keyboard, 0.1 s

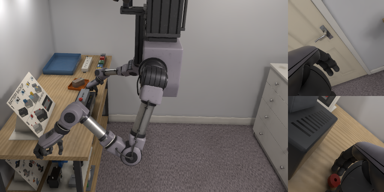R -366 1084 1878, 0 100 0, -100 0 2, 39, tips 15 20 124, 23 74 126, 5 73 125, -11 40 66, -27 38 59. L -368 817 904, 1 100 0, 96 0 27, 60, tips 15 -9 124, 24 -84 125, 5 -84 125, -11 -40 66, -27 -37 59. Base. Camera 1099, 2 50 87, 100 -4 0

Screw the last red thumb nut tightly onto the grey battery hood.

R> x5 thumb 0 2 0 index 0 -3 0 middle 0 -3 0
